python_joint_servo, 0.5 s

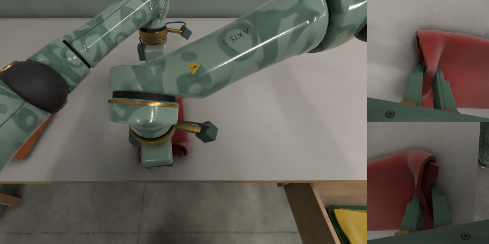R joints 125 2 -102 116 -116 90 -9, 405 48 819, 17 2 -98, -98 -10 -17, 14. L joints 96 7 -62 57 128 -143 18, 631 71 819, -16 -1 -99, -98 -9 16, 15. Torso joints 145. Base. Head 0 54. Camera 234 0 1164, 58 0 -81, 0 -100 0
right.servo_j([2.188, 0.041, -1.780, 2.023, -2.030, 1.572, -0.163])
right.gripper.move(0.014)
left.servo_j([1.683, 0.115, -1.084, 0.999, 2.239, -2.494, 0.315])
left.gripper.move(0.015)
torso.move(0.145)
base.move(0.000, 0.000, 0.000)
head.move(-0.001, 0.948)

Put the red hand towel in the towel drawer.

right.servo_j([2.207, 0.048, -1.754, 1.997, -1.973, 1.596, -0.217])
right.gripper.move(0.009)
left.servo_j([1.706, 0.139, -1.103, 1.050, 2.274, -2.497, 0.357])
left.gripper.move(0.005)
head.move(-0.001, 0.950)
